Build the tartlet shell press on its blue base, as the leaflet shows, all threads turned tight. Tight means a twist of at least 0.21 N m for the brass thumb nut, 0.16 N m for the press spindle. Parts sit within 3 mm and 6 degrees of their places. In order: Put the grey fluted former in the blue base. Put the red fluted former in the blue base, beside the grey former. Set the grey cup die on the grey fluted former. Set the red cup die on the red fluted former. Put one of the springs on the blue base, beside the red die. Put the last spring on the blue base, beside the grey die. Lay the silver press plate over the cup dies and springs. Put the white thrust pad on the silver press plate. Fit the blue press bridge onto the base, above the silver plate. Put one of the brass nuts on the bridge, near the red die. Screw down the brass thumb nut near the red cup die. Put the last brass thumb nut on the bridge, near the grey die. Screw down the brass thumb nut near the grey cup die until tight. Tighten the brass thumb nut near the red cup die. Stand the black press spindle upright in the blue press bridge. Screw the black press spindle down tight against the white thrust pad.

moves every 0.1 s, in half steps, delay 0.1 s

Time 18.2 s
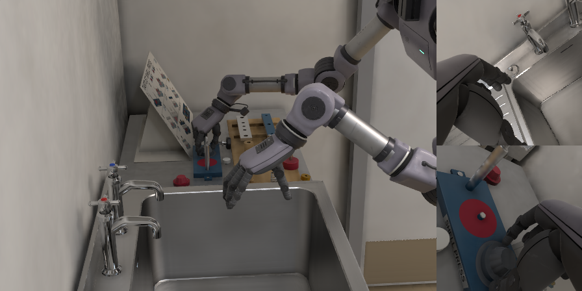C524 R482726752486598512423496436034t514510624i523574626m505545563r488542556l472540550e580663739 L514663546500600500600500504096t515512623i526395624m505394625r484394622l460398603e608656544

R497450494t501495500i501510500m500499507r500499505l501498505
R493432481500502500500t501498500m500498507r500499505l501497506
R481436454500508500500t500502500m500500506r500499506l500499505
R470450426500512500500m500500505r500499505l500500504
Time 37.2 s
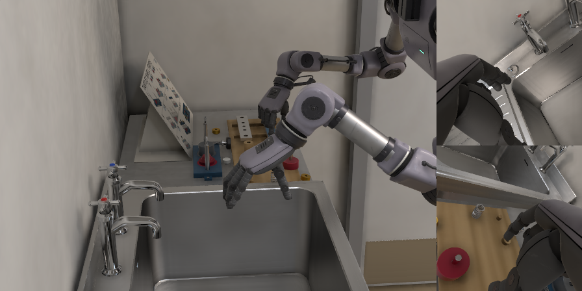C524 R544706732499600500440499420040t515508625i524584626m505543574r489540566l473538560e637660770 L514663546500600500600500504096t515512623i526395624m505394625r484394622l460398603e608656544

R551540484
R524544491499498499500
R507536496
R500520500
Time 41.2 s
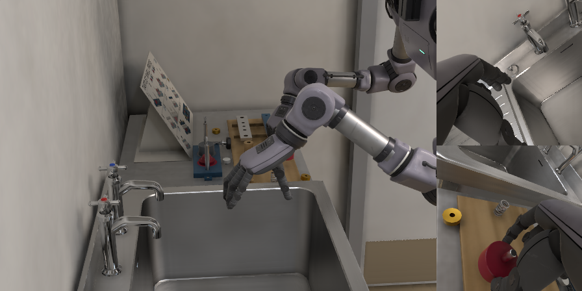C524 R541716729499600499442499419030t514514624i523574626m505544564r488542557l472540551e634670756 L514663546500600500600500504096t515512623i526395624m505394625r484394622l460398603e608656544

R402460508m500501499r500501499
R399460511
R397460511
R399460511
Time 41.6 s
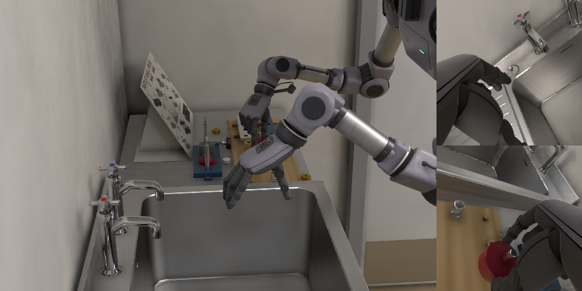C524 R519708731499600499442499418031t514514624i523574626m505545563r488543556l472540551e610671750 L514663546500600500600500504096t515512623i526395624m505394625r484394622l460398603e608656544

R401460510
R401460510
R398462510501500501500
R398464510
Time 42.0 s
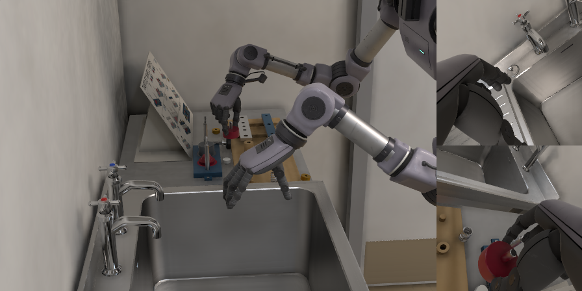C524 R497699733499600498442498418031t514514624i523574626m505545563r488543556l472540551e587665742 L514663546500600500600500504096t515512623i526395624m505394625r484394622l460398603e608656544

R415492510
R443534508
R472566502
R491574503
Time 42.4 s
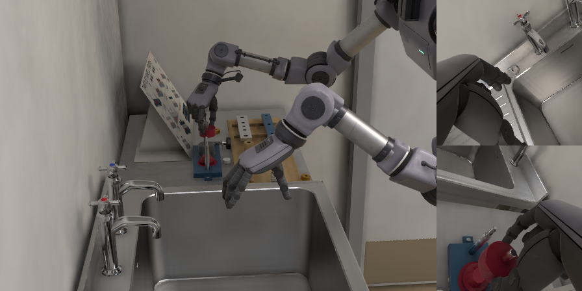C524 R483704735500600499442499418031t514514624i523574626m505545563r488543556l472540551e572657736 L514663546500600500600500504096t515512623i526395624m505394625r484394622l460398603e608656544

R499568501
R501552501
R501532501
hold
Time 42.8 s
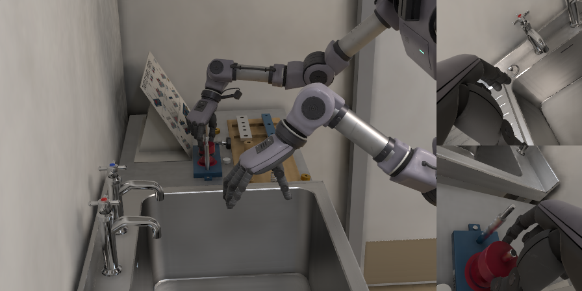C524 R483716735499600499442499418031t514514624i523574626m505545563r488543556l472540551e571657735 L514663546500600500600500504096t515512623i526395624m505394625r484394622l460398603e608656544

R500502500t504517498
hold
hold
R500506500
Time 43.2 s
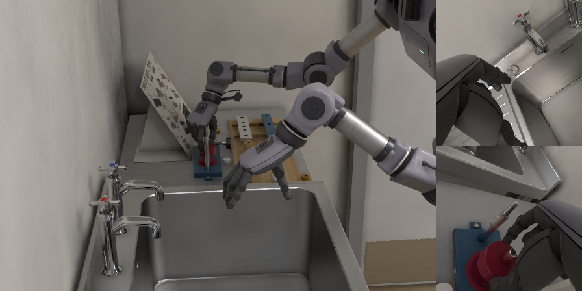C524 R483716735499600499442499418031t515514624i523574626m505545563r488543556l472540551e571657735 L514663546500600500600500504096t515512623i526395624m505394625r484394622l460398603e608656544

R499514499
R499518499
R500518500
R500518500
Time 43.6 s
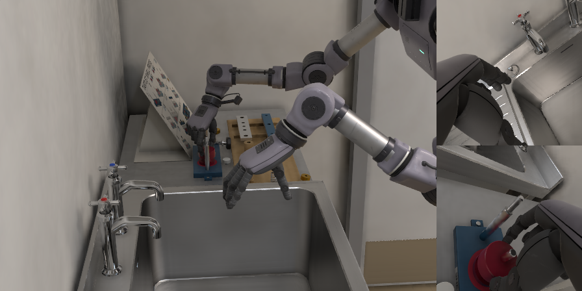C524 R483720735499600499442499418031t515514624i523574626m505545563r488543556l472540551e570656734 L514663546500600500600500504096t515512623i526395624m505394625r484394622l460398603e608656544

R500516500
R500508500
hold
hold
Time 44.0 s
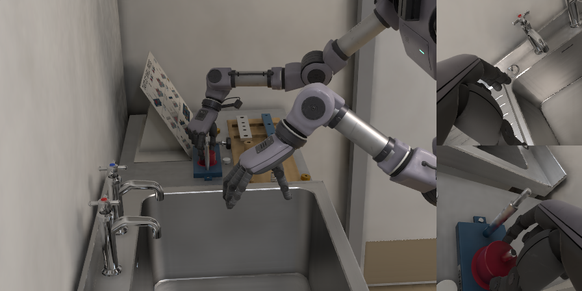C524 R483722735499600499442499418031t515514624i523574626m505545563r488543556l472540551e569656733 L514663546500600500600500504096t515512623i526395624m505394625r484394622l460398603e608656544

R500502500t501513498i499487497
Rt500504500i499496500
Rt500499500i500501500
R500500500
R500498500t501499500i500501500
R500494500
R500482500t500497500i500503500
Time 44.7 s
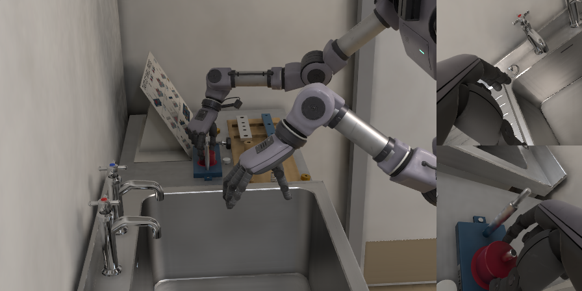C524 R483722735499600499442499418034t515512624i523576626m505545563r488543556l472540551e569656733 L514663546500600500600500504096t515512623i526395624m505394625r484394622l460398603e608656544

R500468500t500494500i501508500m500499503r500499503l500499502
R500444500t500495500m500498507r500499505l500499504
R500422500t500498500m500498507r500499505l500499505
R500408500t500501500m500499507r500499506l500499505
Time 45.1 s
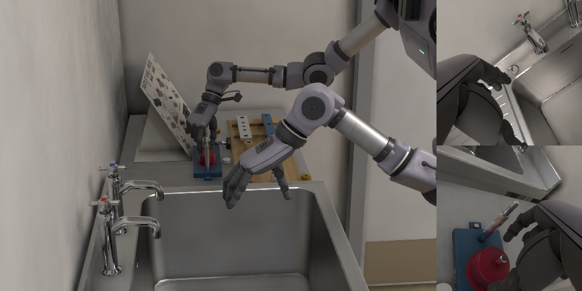C524 R483714735499600499442499418041t515507625i524582626m505544566r488542558l473539553e572657735 L514663546500600500600500504096t515512623i526395624m505394625r484394622l460398603e608656544

R506406497499500499500i500501500m500500505r500499505l500499504
R530424482494504494500r500499504l500499503
R557454467492510489500
R577490456492514486500m500500501
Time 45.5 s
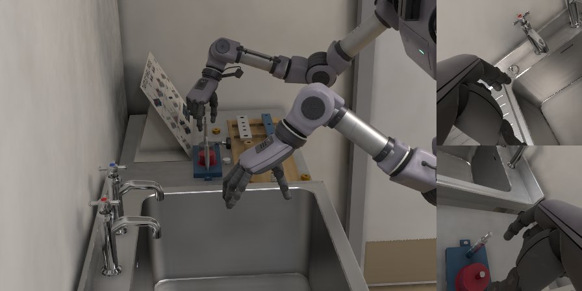C524 R487694732501600497440498420041t515508625i524584626m505543573r489540565l473538559e578661738 L514662546500600500600500504096t515512623i526395624m505394625r484394622l460398603e608656544

R583516450489514486500
R584526449488514484500
R586526451488516484500
R587526449489516486500
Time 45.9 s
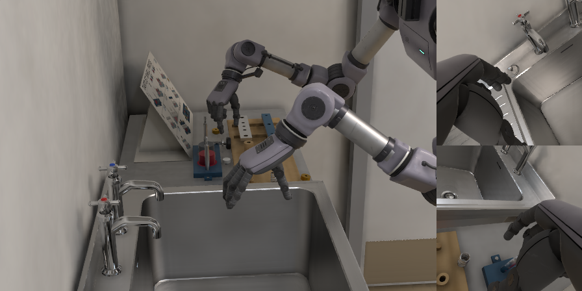C524 R506696721511599489431500427041t515508625i524584626m505543574r489540566l473537559e595671738 L514663546500600500600500504096t515512623i526395624m505394625r484394622l460398603e608656544

R587526449489514486500
R584524449488514484500
R581526452488514484500
R564540463492510489500
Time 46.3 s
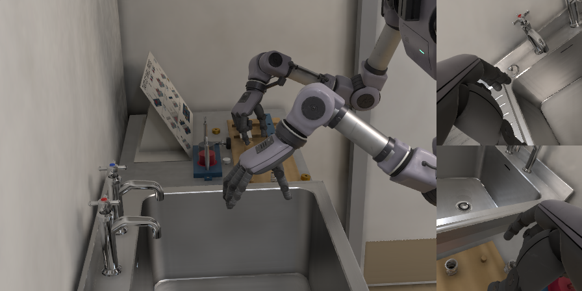C524 R523701711519596481424502435041t515508625i524584626m505543574r489540566l473537559e609677735 L514663546500600500600500504096t515512623i526395624m505394625r484394622l460398603e608656544

R543552475494508491500
R520548486
R506538497
R500522500
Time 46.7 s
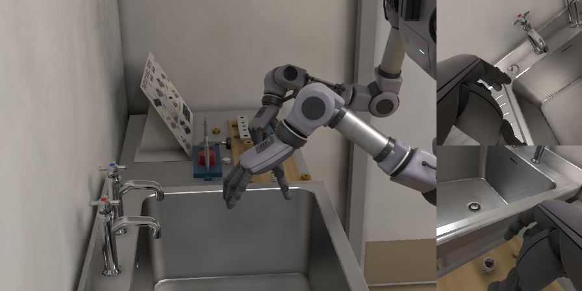C524 R534712705523594475420504440041t515508625i524584626m505543574r489540566l473537559e620680730 L514663546500600500600500504096t515512623i526395624m505394625r484394622l460398603e608656544

hold
hold
hold
R500510492t500502500i500497500
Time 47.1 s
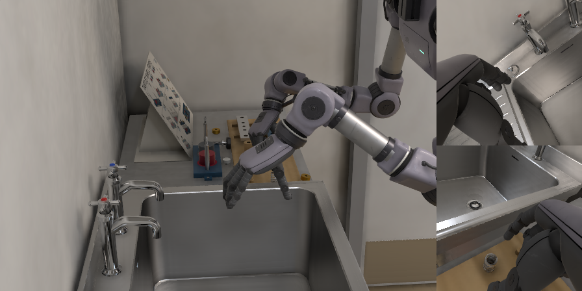C524 R534713705523594475420504439041t515508625i524584626m505543574r489540566l473537559e620680730 L514663546500600500600500504096t515512623i526395624m505394625r484394622l460398603e608656544

R502522482t500505500i500494500
R502536476t500508500i499491500
R502544479t500510500i499489500
R500542486t500509500i500495500
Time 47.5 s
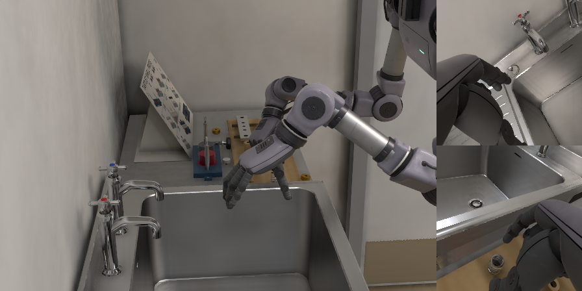C524 R534719701524594475421504439031t515514625i523577626m505543574r489540566l473537559e620681725 L514663546500600500600500504096t515512623i526395624m505394625r484394622l460398603e608656544

R501532496t500508500i500495500
R500518500t500500499i500494499
Rt500499500i500498500
Rt500501500
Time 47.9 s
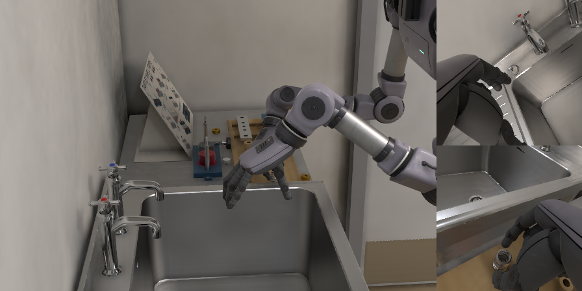C524 R534725700524594475421504439021t515520624i522569625m505543574r489540566l473537559e621681722 L514663546500600500600500504096t515512623i526395624m505394625r484394622l460398603e608656544

Rt500504500i500497500
Rt500501500i500498500
Rt500503500i500495500
Rt500504500i500495500
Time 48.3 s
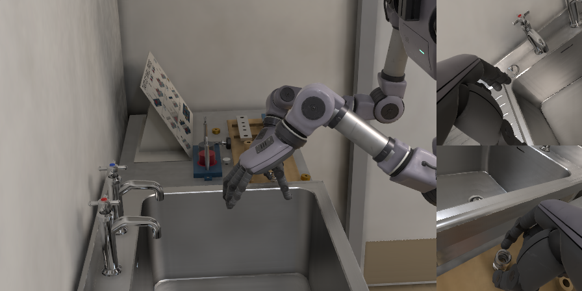C524 R534725700523594475420504439018t515522624i522567626m505543574r489540566l473537559e621681722 L514663546500600500600500504096t515512623i526395624m505394625r484394622l460398603e608656544

Ri500495500
Rt499504500i499495500
Rt499504500i499495500
Rt500504500i500494500
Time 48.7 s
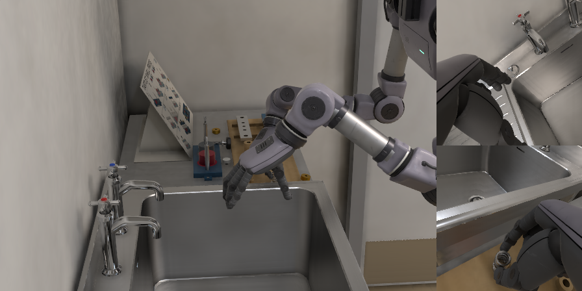C524 R534725700523594475420504439010t515527624i522561626m505543574r489540566l473537559e621681722 L514663546500600500600500504096t515512623i526395624m505394625r484394622l460398603e608656544

Rt501502500i500497499
Rt501506498i499494497m500500499r500500499l500500499
Rt501511497i499490496m500500497r500500497l500500497
Rt501512497i499489496
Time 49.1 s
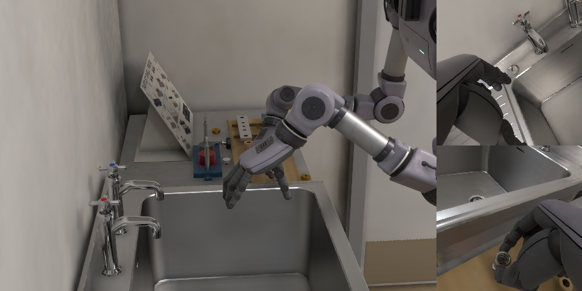C524 R534725700523594475420504439009t515528624i522560625m505543573r489540564l473537558e621681722 L514663546500600500600500504096t515512623i526395624m505394625r484394622l460398603e608656544

Rm500500497r500500497
Rt502512497i499489496m500500497r500500497l500500498
Rm500500497l500500498
Rm500500497r500500497l500500498
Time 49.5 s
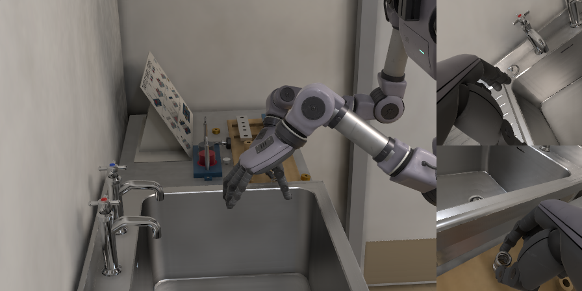C524 R534725700523594475420504439008t514528624i522559625m505543569r489540561l473537555e621681722 L514663546500600500600500504096t515512623i526395624m505394625r484394622l460398603e608656544

R500498500m500500497l500501498
R500484500t503511497m500500497r500501497l500501498
R496464501
R483444508500502500500m500500497r500501498l500501498
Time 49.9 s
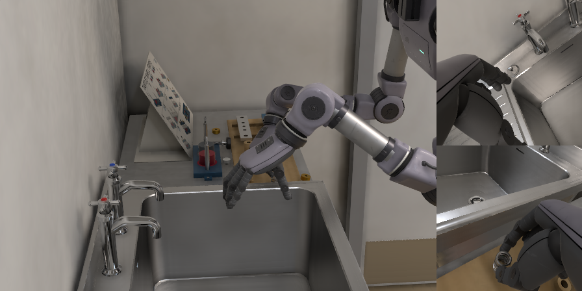C524 R534723700523594475420504439008t514528624i522559625m505543566r488541558l473538553e621681722 L514663546500600500600500504096t515512623i526395624m505394625r484394622l460398603e608656544

R463432516500504500500
R440434527500506500500
R423444535500508500500m500502499r500501499l500501499
R414448538499508499500
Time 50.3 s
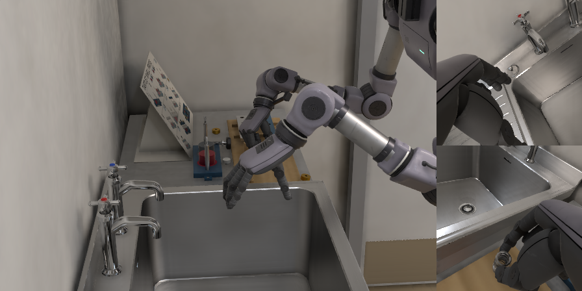C524 R522708705522594474418504443008t515528624i522559625m505544563r488542556l472539551e608678728 L514663546500600500600500504096t515512623i526395624m505394625r484394622l460398603e608656544

R414448538500508500500
R413446540500508500500
R413448540500508500500
R416450540501510501500
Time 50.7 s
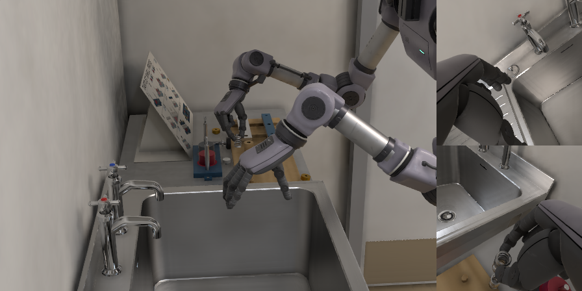C524 R505697713522594473415504447009t515528624i522559625m505545563r488543556l472540551e594673732 L514663546500600500600500504096t515512623i526395624m505394625r484394622l460398603e608656544

R414452538501510501500
R423466535500508500500
R433484531501506501500
R462510518501504501500
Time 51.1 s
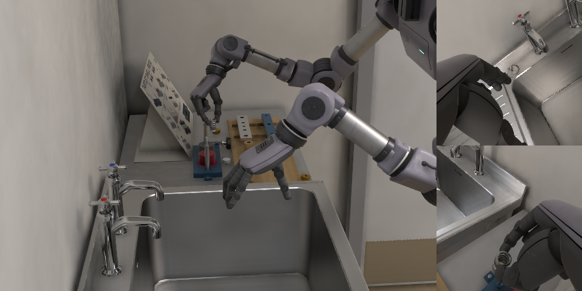C524 R485688722520594471412504453009t515528624i522559625m505545563r488543556l472540551e574659734 L514663546500600500600500504096t515512623i526395624m505394625r484394622l460398603e608656544

R486528505
R499522499
R501508499
hold
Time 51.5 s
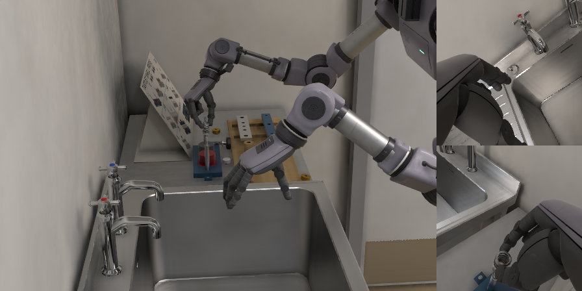C524 R483692722519594471411504454009t515528624i522559625m505545563r488543556l472540551e573659733 L514663546500600500600500504096t515512623i526395624m505394625r484394622l460398603e608656544

hold
R500510500
R499520501
R500530500
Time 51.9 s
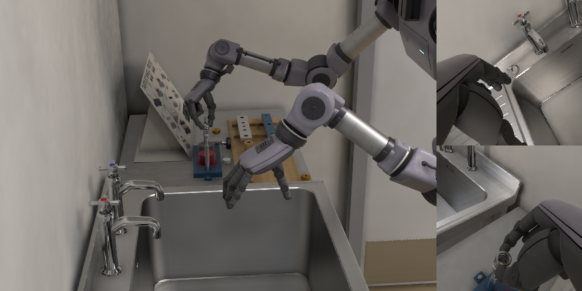C524 R483695722519594471411504454009t515528624i522559625m505545563r488543556l472540551e573659733 L514663546500600500600500504096t515512623i526395624m505394625r484394622l460398603e608656544

R500538500
R500550500
R500558500
R500562500
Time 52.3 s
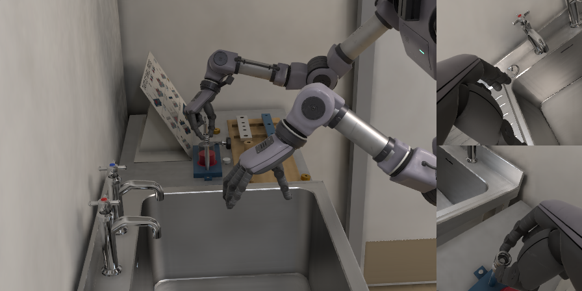C524 R483705722519594471411504454009t515528624i522559625m505545563r488543556l472540551e573660732 L514663546500600500600500504096t515512623i526395624m505394625r484394622l460398603e608656544

R500564500
R500560500
R500558500
R500546500
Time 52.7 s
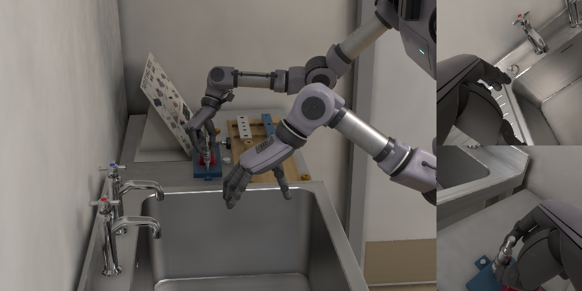C524 R483719722519594471411504454009t515528624i522559625m505545563r488543556l472540551e571658730 L514663546500600500600500504096t515512623i526395624m505394625r484394622l460398603e608656544

R500528500
R500514500
hold
hold
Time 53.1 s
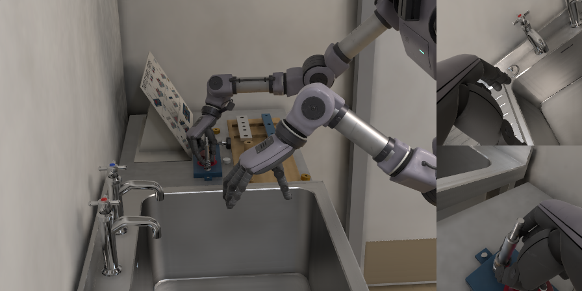C524 R483723722519594471411504454009t515528624i522559625m505545563r488543556l472540551e570658729 L514663546500600500600500504096t515512623i526395624m505394625r484394622l460398603e608656544

R500502500t502509498i499492497
Rt501503499i500497499
Rt500499500i500501500
R501500501
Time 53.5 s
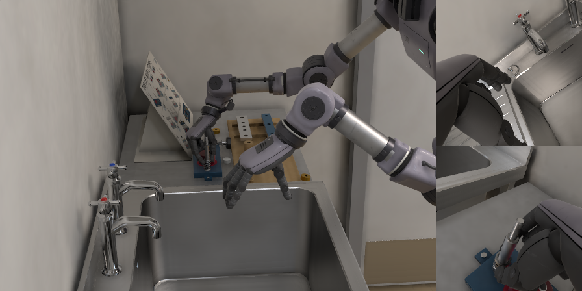C524 R483723722519594471411504454010t515527624i522560625m505545563r488543556l472540551e570658729 L514663546500600500600500504096t515512623i526395624m505394625r484394622l460398603e608656544

R500498500t500499500i500501500
R500494500t500499500
R500482500t500497500i500503500
R500470500t500494500i501508500m500499503r500499503l500499502
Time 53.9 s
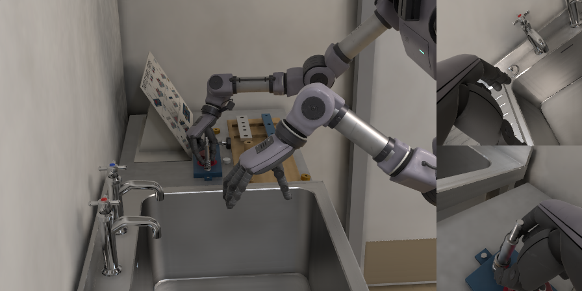C524 R483721722519594471411504454013t515526624i522562626m505545563r488543556l472540551e571658730 L514663546500600500600500504096t515512623i526395624m505394625r484394622l460398603e608656544

R500448500t500495500m500498507r500498506l501498505
R500428500t500498500m500498507r500498508l501497506
R503414500t500501500m500499507l500499505
R513412499500502500500m500500505r500500504l500500504
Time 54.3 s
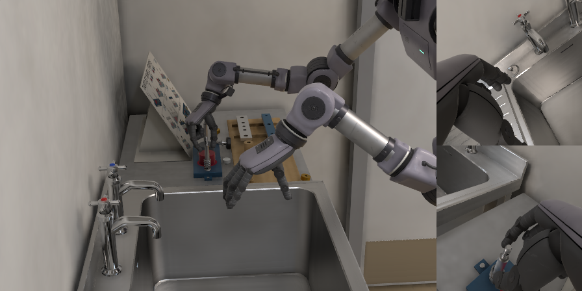C524 R483706722518594472411504454019t515522624i522570626m505543570r489540563l473537557e574660732 L514663546500600500600500504096t515512623i526395624m505394625r484394622l460398603e608656544

R541438491500504500500
R571474484499506499500r500500502
R588512482499510499500l500500501
R582540482499510499500m500500501
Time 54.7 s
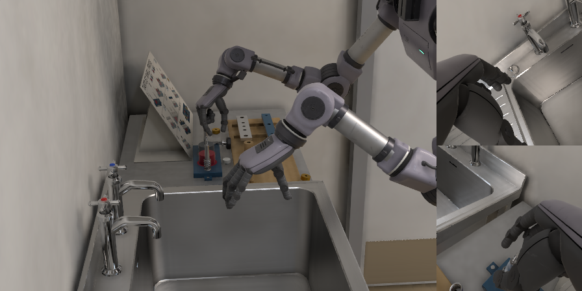C524 R497699720517594471409504459019t515523624i522570626m505543574r489540566l473538559e588669735 L514663546500600500600500504096t515512623i526395624m505394625r484394622l460398603e608656544

R565556484499506499500
R543562489499504499500
R521554496
R506538500
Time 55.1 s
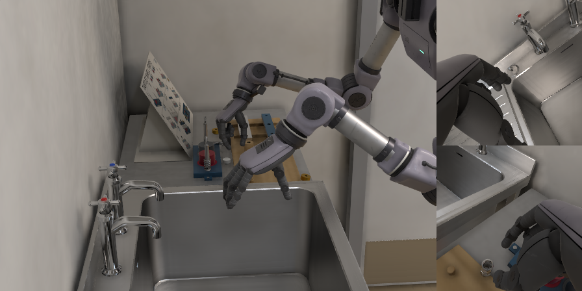C524 R507711717516594470407504463019t515523624i522570626m505543574r489540566l473538560e601675734 L514663546500600500600500504096t515512623i526395624m505394625r484394622l460398603e608656544

R500520500
hold
hold
hold
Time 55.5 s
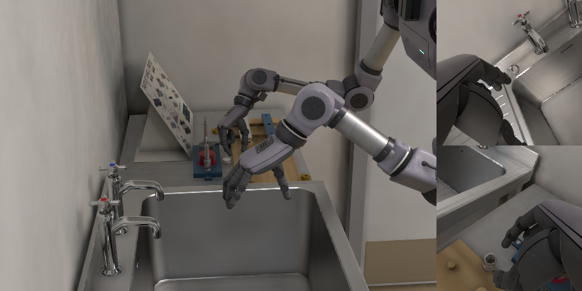C524 R507713717516594470407504463019t515523624i522570626m505543574r489540566l473538560e601675733 L514663546500600500600500504096t515512623i526395624m505394625r484394622l460398603e608656544

R497510491
R496522482
R495536474499500501500
R495546477
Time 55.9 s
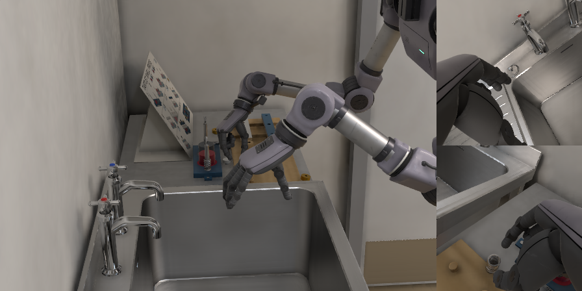C524 R506718714516594469407504462019t515523624i522570626m505543574r489540566l473538560e600676729 L514663546500600500600500504096t515512623i526395624m505394625r484394622l460398603e608656544

R497544486
R499532496
R500516500
hold
